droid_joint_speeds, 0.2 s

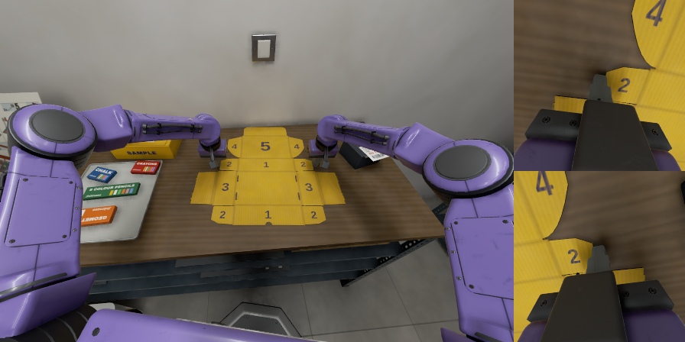R joints 109 12 38 60 -36 -61 40, 679 -160 18, 22 2 -97, 12 -99 1, 0. L joints 116 26 37 79 -50 -58 61, 632 229 19, 22 3 -97, 13 -99 -1, 0. Torso joints 716. Base. Head 7 49. Camera 128 9 579, 65 8 -76, 12 -99 0

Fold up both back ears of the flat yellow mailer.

[0.13, 0.00, 0.01, 0.05, 0.07, -0.10, 0.04, 1.00, 0.13, 0.00, 0.01, 0.04, 0.10, -0.11, 0.02, 1.00, 0.000, 0.000, 0.000, 0.00, 0.00, 0.00]
